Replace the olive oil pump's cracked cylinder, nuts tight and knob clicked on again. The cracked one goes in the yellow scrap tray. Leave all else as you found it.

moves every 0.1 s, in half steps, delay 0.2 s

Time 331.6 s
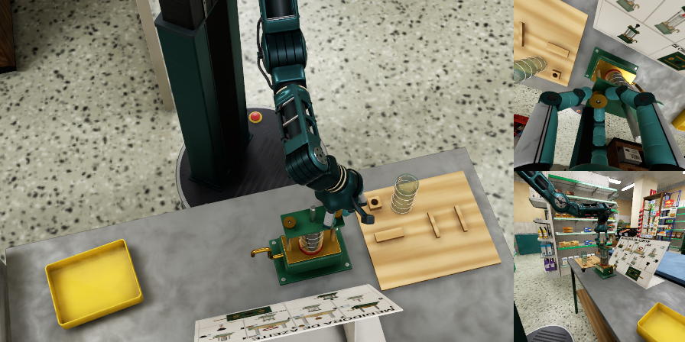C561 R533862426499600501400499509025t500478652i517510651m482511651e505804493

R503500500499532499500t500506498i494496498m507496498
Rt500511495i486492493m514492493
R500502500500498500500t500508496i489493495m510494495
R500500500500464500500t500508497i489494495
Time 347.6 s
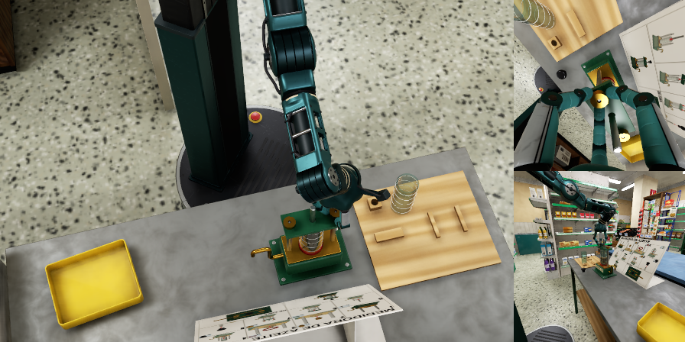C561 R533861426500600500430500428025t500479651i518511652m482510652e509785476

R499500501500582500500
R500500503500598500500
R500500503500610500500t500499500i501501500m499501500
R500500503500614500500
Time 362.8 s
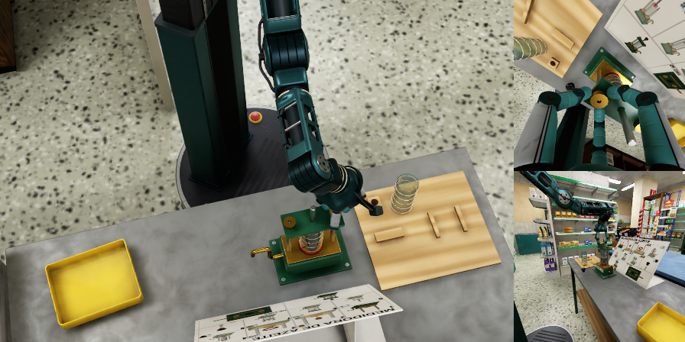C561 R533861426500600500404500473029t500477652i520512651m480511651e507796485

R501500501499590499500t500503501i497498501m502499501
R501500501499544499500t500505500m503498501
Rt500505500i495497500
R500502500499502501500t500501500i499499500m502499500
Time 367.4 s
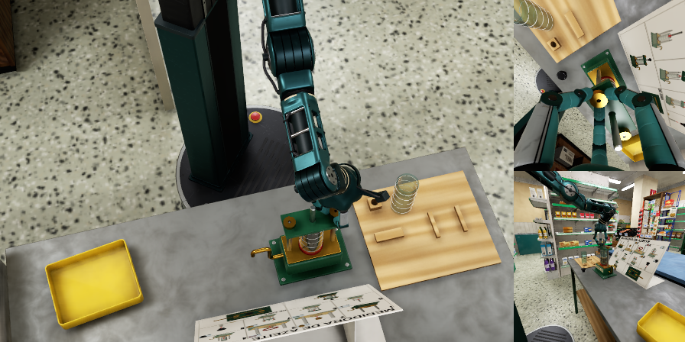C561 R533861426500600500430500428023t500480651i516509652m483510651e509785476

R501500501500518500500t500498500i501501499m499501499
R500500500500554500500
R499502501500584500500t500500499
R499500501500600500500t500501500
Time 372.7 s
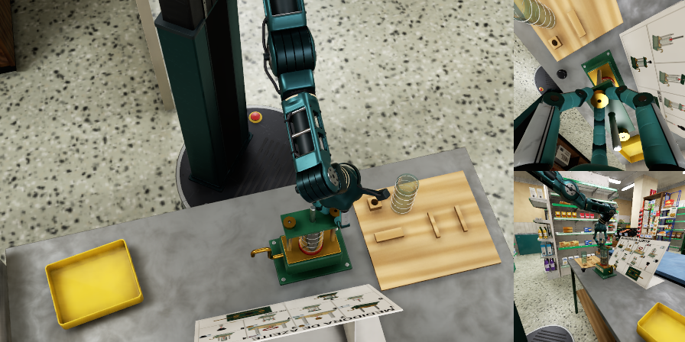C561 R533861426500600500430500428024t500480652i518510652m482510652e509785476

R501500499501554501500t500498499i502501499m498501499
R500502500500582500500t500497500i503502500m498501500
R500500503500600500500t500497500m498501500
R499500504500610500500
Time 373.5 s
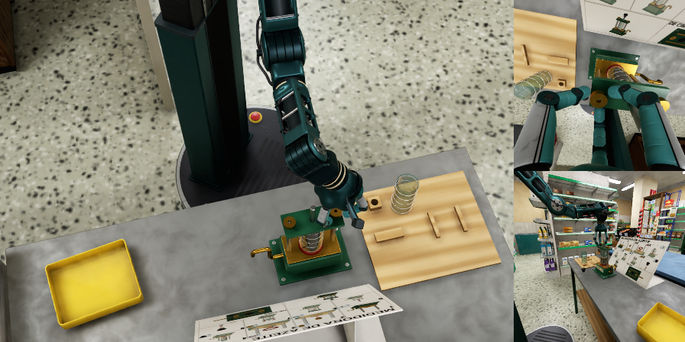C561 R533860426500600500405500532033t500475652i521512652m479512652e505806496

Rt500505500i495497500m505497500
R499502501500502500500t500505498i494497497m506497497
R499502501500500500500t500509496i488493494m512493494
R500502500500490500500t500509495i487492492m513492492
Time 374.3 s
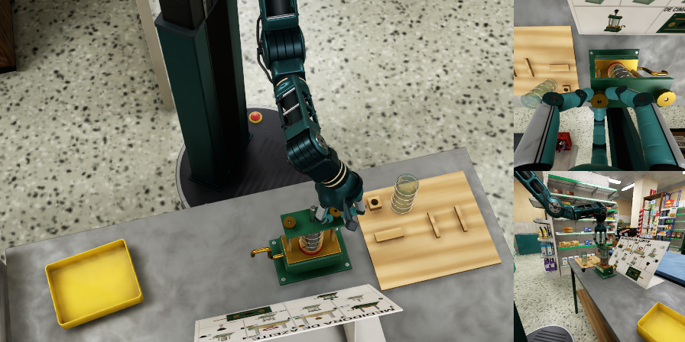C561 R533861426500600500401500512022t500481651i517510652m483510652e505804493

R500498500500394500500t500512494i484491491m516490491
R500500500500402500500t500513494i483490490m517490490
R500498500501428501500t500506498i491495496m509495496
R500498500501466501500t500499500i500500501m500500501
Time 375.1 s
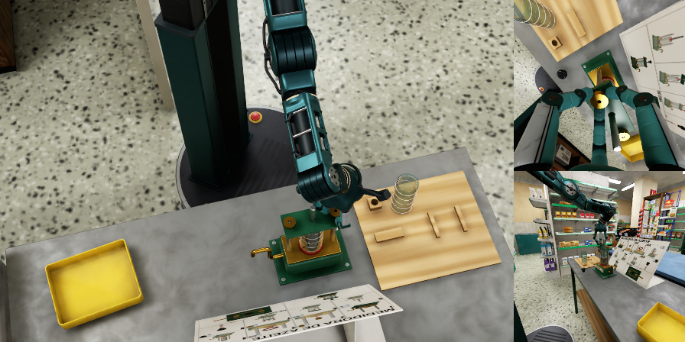C561 R533861426500600500430500428025t500480651i518510652m482511652e510785476

R499500501500584500500i502501500m498501500
R500500503500600500500
R500500503499610499500t500499500i502501500m498501500
R500500503499614499500t500498500
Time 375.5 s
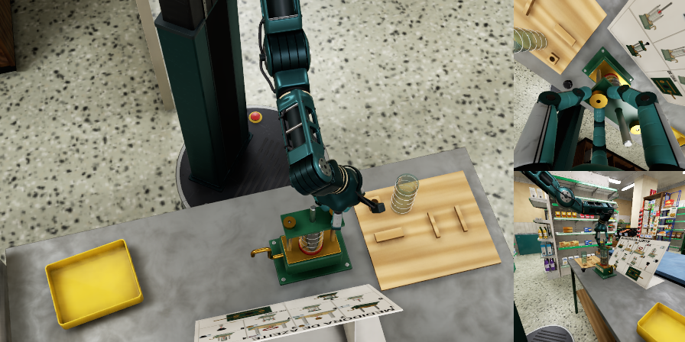C561 R533860426499600500407500463030t500477652i520511652m480512652e507794483

R501500501500608500500t500501501i498499501m502499501
R503500500500566500500t500503501i497498501m503498501
Rm504498500
R500502500500504500500t500505500i496498500m504498500
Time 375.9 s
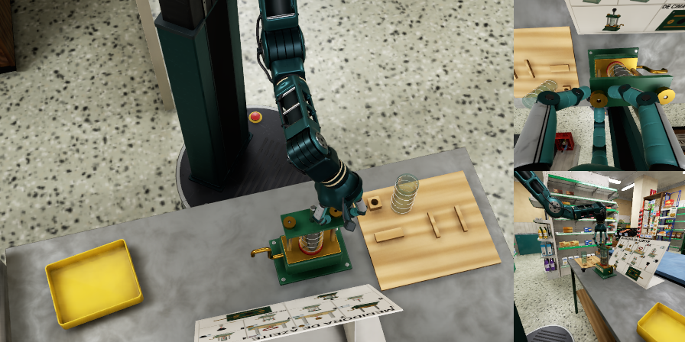C561 R533860426500600501408500539031t500476652i520512652m479512653e505807496

R500502500500502500500t500503499i494497498m506497498
Rt500508496i489493494m512493494
R499500501500498500500t500509495i486492492m514492492
R500496500
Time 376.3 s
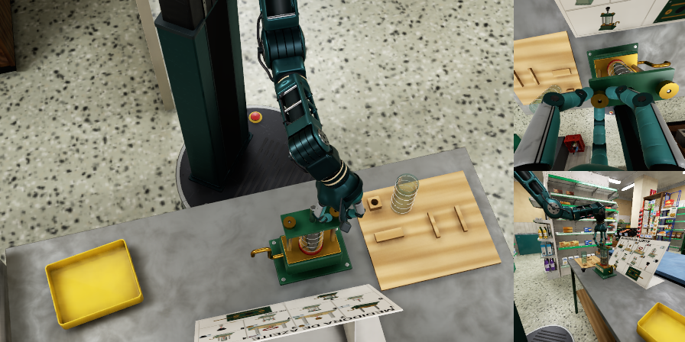C561 R533861426500600500410500543024t500480652i517510653m482510653e505808498

R500494500500490500500
R500494500500454500500t500510495i486492492m514492492
R500494500500414500500t500511495i484490491m516491491
R499494499499392499500t500513494i482489489m518490490
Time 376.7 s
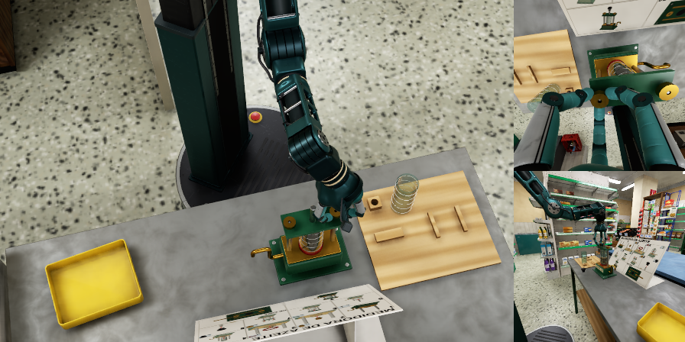C561 R533861426500600501407500537022t500481651i517510652m483510652e505808498

R499494499499388499500
R499494499500392500500
R500494497500400500500
R501494499500426500500
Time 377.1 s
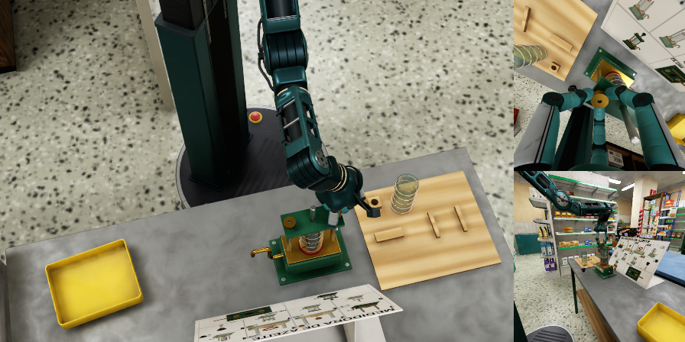C561 R533861426500600500411500454021t500481651i516509652m484509652e507794483

R501494499500464500500
hold
hold
R500500503500500500500
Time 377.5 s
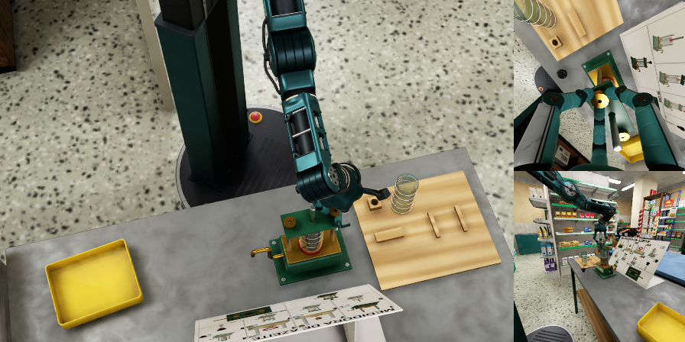C561 R533861426500600500431500427021t500482651i516509652m483510652e509785477

hold
hold
R500498500
hold
Rt500507497i490494495m510494495
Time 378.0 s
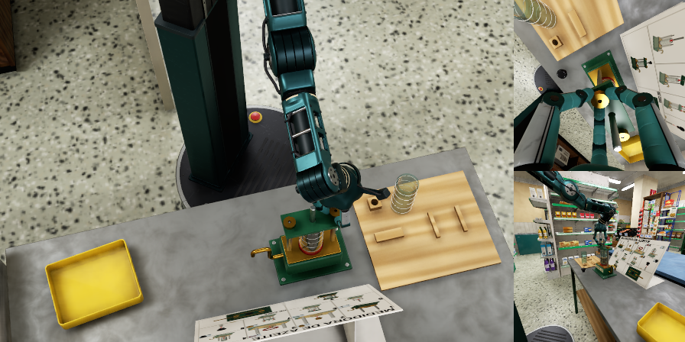C561 R533861426500600500431500427021t500482651i516510652m484510652e509785476

R500496500500502500500t500501500i499499500m501499500
R500494497t500499500i501500500m499500500
Rt500499500i501501500m499501500
R500498497500516500500t500498499i501501499m499501499
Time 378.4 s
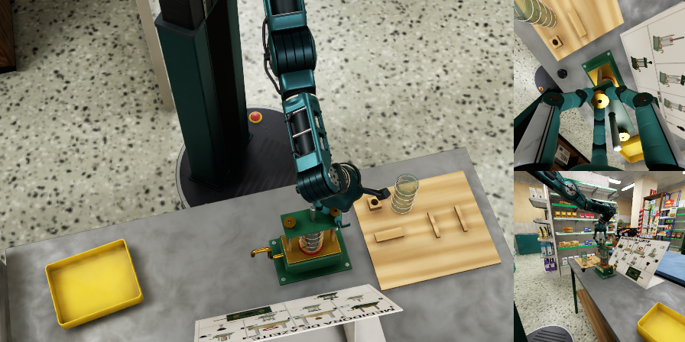C561 R533860426500600500431500428023t500481652i518510653m482510653e509785476

R499498499499552501500t500498499i502501499m498501499
R499500501499584501500t500498499i503502500m498501499
R500500503500602500500t500498499i502501500
R500502503501612499500t500499500i502501500
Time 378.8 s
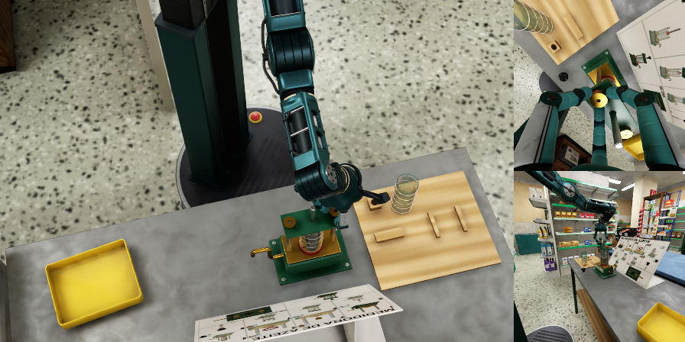C561 R533860426499600500415499447028t500477651i519511652m480511652e507794483

R500502503500616500500t500499501m499501501
R500500503499608499500i499499501m501500501
R503500503499566499500t500502502i497498501m503498501
Rt500503501m504498500
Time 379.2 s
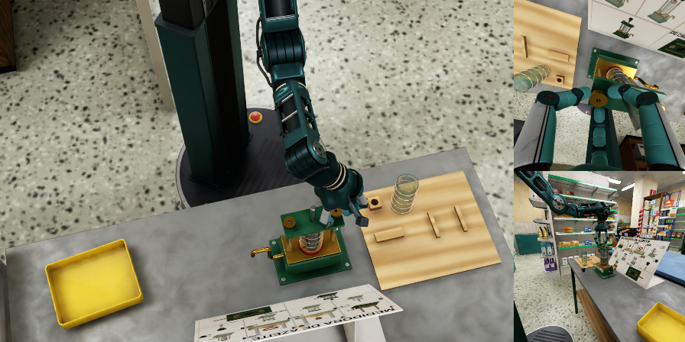C561 R533860426500600501403499524032t500476652i521512652m479512652e505807496

R501500499499504501500t500504500i496497500m505497500
Rt500502499i497498499m502499499
R500500500t500505497i492495496m508496496
R500500500500498500500t500510495i485492492m514492492
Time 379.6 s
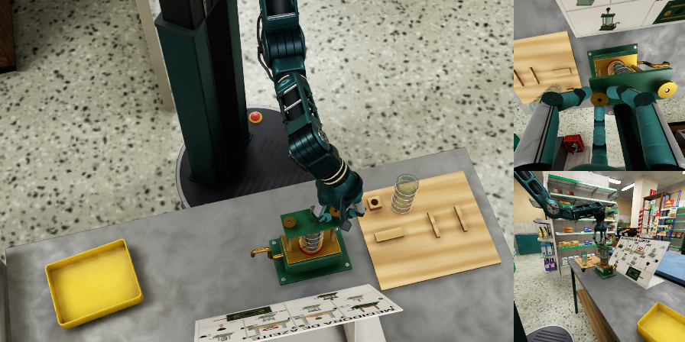C561 R533860426500600500409500542026t500479653i519511653m482511653e505808498

R500498500t500513494i481489489m519489489
R500494500500492500500m518490490
R500494500500454500500
R500494500500414500500i483490490
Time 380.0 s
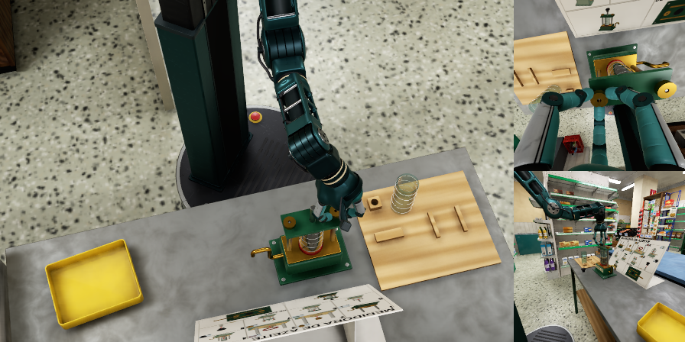C561 R533860426500600500409500542022t500481651i517510652m483510652e505808498

R500494500500392500500
R500494500500386500500
R500494500501390499500
R500498500503398500500
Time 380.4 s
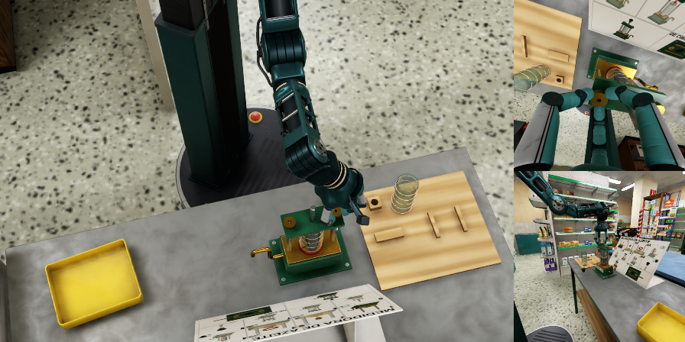C561 R533860426499600500400499492021t500481651i516509652m484509652e506802490

R501500501500428500500
R501498501500468500500
hold
hold
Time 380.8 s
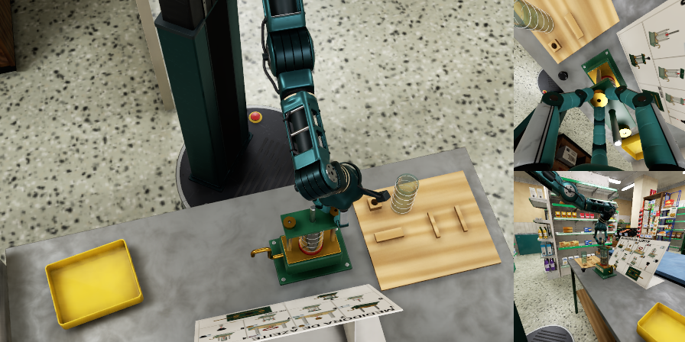C561 R533859426500600499431500428021t500481651i516509652m484509652e509786477

hold
hold
R500488500500502500500
R497478506500506500500
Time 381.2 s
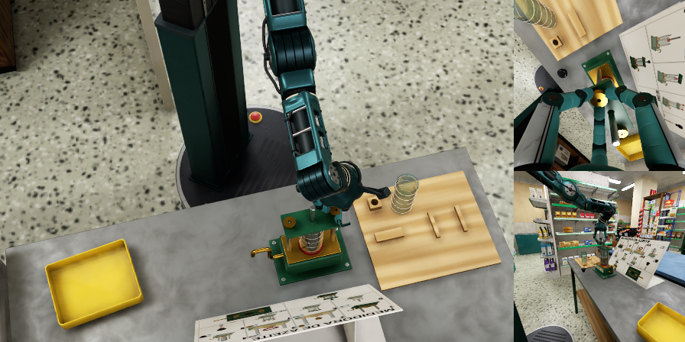C561 R533859426500600500431500428021t500481651i516509652m484509652e509786477

R491480516500520500500
R485488527500532500500
R483492533500538500500
R483496536500540500500
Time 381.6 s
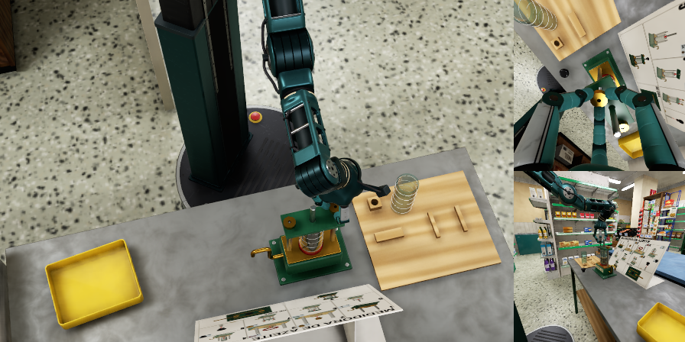C561 R532856427500600500426500432021t500481651i516509652m484509652e508791480

R482498537501540499500
R479500540501540499500
R476502543500540500500
R474506549500540500500
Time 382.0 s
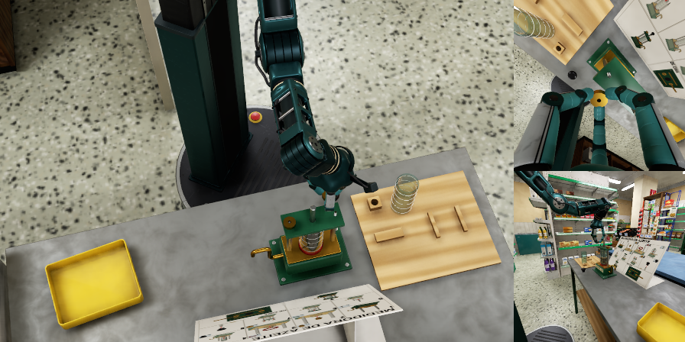C561 R528855436500600500409500459021t500481651i516509652m484509652e503806495

R474508552500540500500
R474508552500538500500
R475514548501538501500
R476524543501540501500
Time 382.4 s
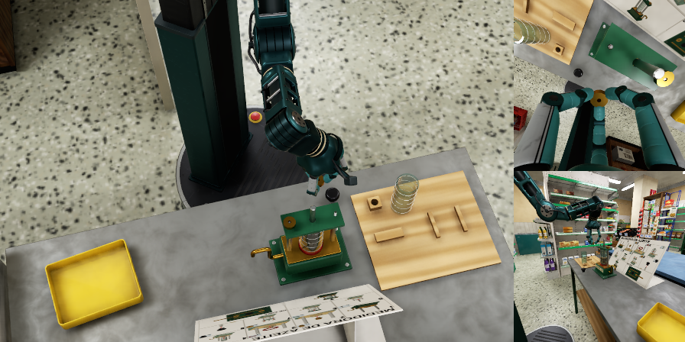C561 R523856445500600500401500484021t500481651i516509652m484509652e500813506

R480538539500540500500
R481550535500538500500
R485568527500538500500
R489584520500538500500
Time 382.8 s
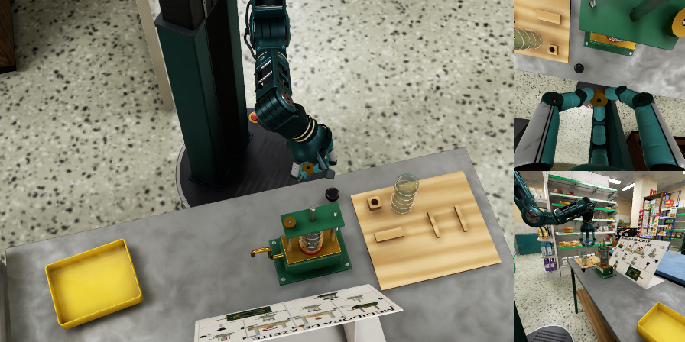C561 R518861454500600500401500513021t500481651i516509652m484509652e498819520

R493600513499538501500
R497610506499536501500
R499614501499532501500
R500612500500530500500
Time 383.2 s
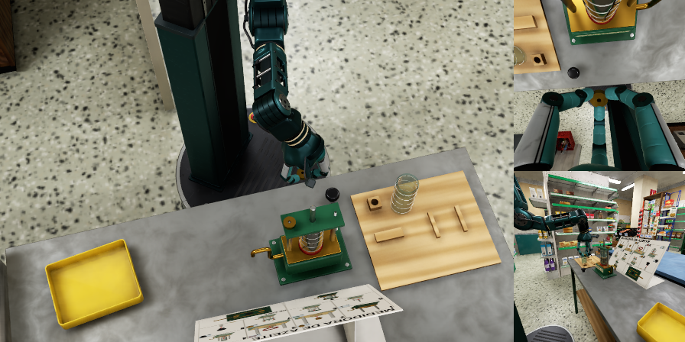C561 R516877458500600500408500540021t500481651i516509652m484509651e497822531

R500600500499522499500i484489490m516490491
R500584500497512500500
R501562499
R500546500
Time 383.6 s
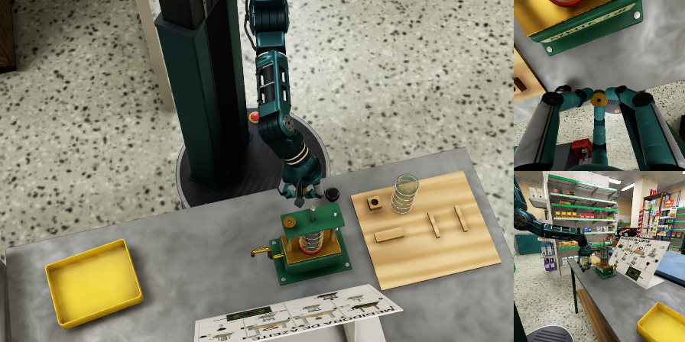C561 R516903459500600501419500559021t500481651i516509652m484509652e498821530

R500530500i484489491m516490491
R500520500t500509496i488492494m512492494
R500510500t500503499i496497498m504497498
Rt500499500i501500500m499500500
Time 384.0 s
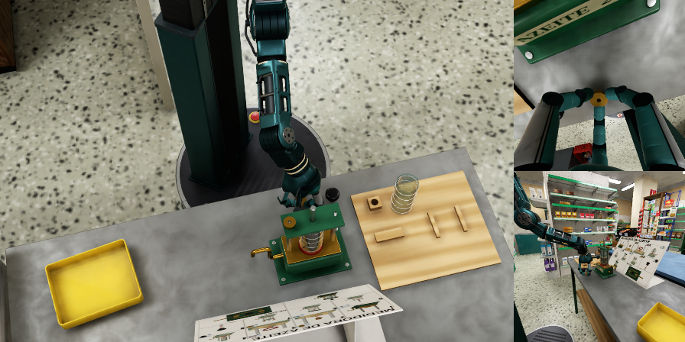C561 R515912459500600500420500560021t500481651i516509652m484509652e498821526

hold
R500502500t500498500i501501500m499501500
Rt500498500i502501500m498501500
Rt500494500i506503500m494503500
